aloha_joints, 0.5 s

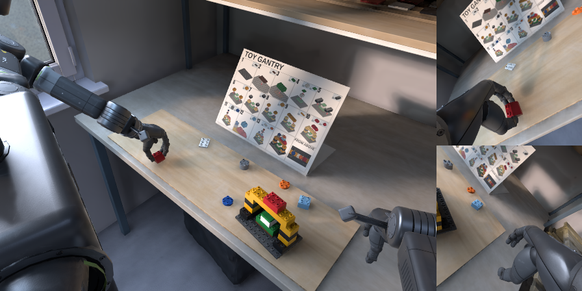R joints 73 44 -85 80 77 -44 4, 582 -203 89, 0 0 -100, 83 55 0, 54, tips 14 12 124, 23 80 125, 6 81 125, -10 40 66, -22 39 59. L joints 67 90 -106 126 19 -45 86, 334 404 43, 2 -1 -100, -97 -25 -2, 26, tips 15 -25 124, 24 -65 126, 6 -66 125, -10 -41 57, -22 -41 51. Torso joints 352. Base. Camera 73 -343 705, 43 64 -63, 83 -56 0
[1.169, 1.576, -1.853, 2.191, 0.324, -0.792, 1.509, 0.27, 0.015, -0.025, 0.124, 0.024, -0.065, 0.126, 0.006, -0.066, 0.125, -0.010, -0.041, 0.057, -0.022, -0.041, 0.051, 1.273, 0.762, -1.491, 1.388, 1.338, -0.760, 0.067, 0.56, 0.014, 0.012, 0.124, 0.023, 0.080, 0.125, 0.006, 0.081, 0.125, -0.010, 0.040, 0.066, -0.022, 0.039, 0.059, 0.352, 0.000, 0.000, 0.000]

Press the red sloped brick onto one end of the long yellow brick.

[1.357, 1.313, -1.871, 2.331, 0.458, -1.142, 1.573, 0.11, 0.018, -0.050, 0.117, 0.022, -0.050, 0.121, 0.006, -0.056, 0.121, -0.010, -0.043, 0.056, -0.021, -0.041, 0.051, 1.273, 0.762, -1.491, 1.388, 1.338, -0.760, 0.067, 0.56, 0.015, 0.012, 0.124, 0.023, 0.081, 0.125, 0.006, 0.081, 0.125, -0.010, 0.040, 0.066, -0.021, 0.039, 0.060, 0.353, 0.000, 0.000, 0.000]
